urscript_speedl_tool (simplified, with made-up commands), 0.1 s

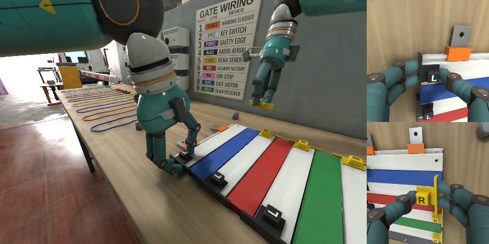R 205 91 348, -20 96 -18, 70 27 66, 25, tips 0 -22 146, 12 20 146, -12 20 146. L -3 171 215, 23 96 17, 70 -28 66, 27, tips 0 23 146, 12 -21 147, -12 -21 147. Base. Head 0 24. Camera 1056, 0 41 91, 100 0 0

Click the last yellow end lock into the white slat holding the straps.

right: speedl(in_tool([0.000, 0.000, 0.000, 0.00, 0.00, 0.00]), a=5)
right: rq_move(236)
right: set_thumb([0.000, 0.000, 0.000])
right: set_index([0.000, 0.000, 0.000])
right: set_middle([0.000, 0.000, 0.000])
left: speedl(in_tool([0.000, 0.000, 0.000, 0.00, 0.00, 0.00]), a=5)
left: rq_move(189)
left: set_thumb([0.000, 0.017, 0.001])
left: set_index([0.000, -0.017, 0.001])
left: set_middle([0.000, -0.017, 0.001])
set_base([0.000, 0.000, 0.00])
set_head([0.00, 0.00])
